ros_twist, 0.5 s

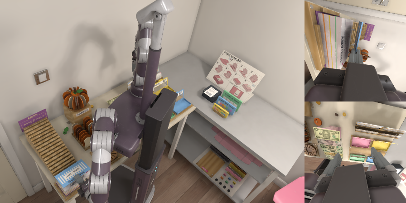R 205 -421 371, 0 0 -100, 1 -100 0, 94. L 132 358 133, 93 -31 -21, 19 -7 98, 2. Base. Camera -369 819 1434, 22 -67 -71, -89 -44 13

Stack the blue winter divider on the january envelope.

right_twist: {linear: {x: 0.000, y: 0.000, z: 0.000}, angular: {x: 0.00, y: 0.00, z: 0.00}}
right_gripper: {position: 0.094}
left_twist: {linear: {x: 0.000, y: 0.001, z: -0.016}, angular: {x: 0.00, y: 0.00, z: 0.00}}
left_gripper: {position: 0.000}
cmd_vel: {linear: {x: 0.000, y: 0.000}, angular: {z: 0.000}}
